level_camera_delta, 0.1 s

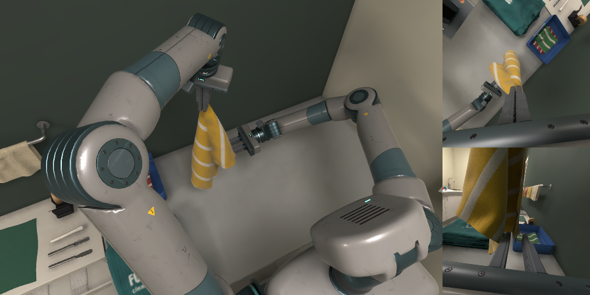R -48 877 643, -92 15 -35, -36 0 93, 27. L -71 536 563, -11 96 24, -95 -17 24, 2. Base. Camera 1119, -3 79 61, 100 4 0

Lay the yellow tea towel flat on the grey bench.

R500500500500500500487 L500500500500500500499 B500500500
